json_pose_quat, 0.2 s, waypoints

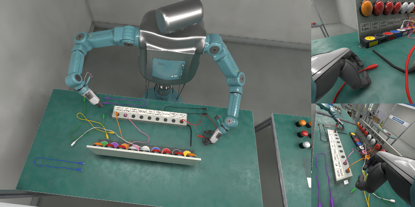R 369 -396 189, -16 20 -97, 76 65 1, 9, tips 18 30 106, 18 65 108, 7 44 74. L 472 296 -3, -10 -60 -80, -99 17 0, 9, tips 18 -29 106, 18 -63 107, 6 -44 74. Base. Camera 841 -40 1293, -42 -1 -91, -10 99 3
{"right": {"position": [0.369, -0.396, 0.189], "rotation": [0.117, -0.417, -0.899, -0.057], "gripper": 0.009, "thumb": [0.018, 0.030, 0.106], "index": [0.018, 0.065, 0.108], "middle": [0.007, 0.044, 0.074]}, "left": {"position": [0.472, 0.296, -0.003], "rotation": [0.242, 0.612, -0.724, 0.207], "gripper": 0.009, "thumb": [0.018, -0.029, 0.106], "index": [0.018, -0.063, 0.107], "middle": [0.006, -0.044, 0.074]}, "base": [0.000, 0.000, 0.000]}

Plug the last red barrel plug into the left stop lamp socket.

{"right": {"position": [0.370, -0.395, 0.190], "rotation": [0.115, -0.420, -0.899, -0.054], "gripper": 0.010, "thumb": [0.018, 0.029, 0.106], "index": [0.017, 0.065, 0.107], "middle": [0.007, 0.044, 0.073]}, "left": {"position": [0.471, 0.295, -0.008], "rotation": [0.245, 0.612, -0.724, 0.204], "gripper": 0.003, "thumb": [0.017, -0.034, 0.107], "index": [0.018, -0.059, 0.108], "middle": [0.006, -0.043, 0.074]}}
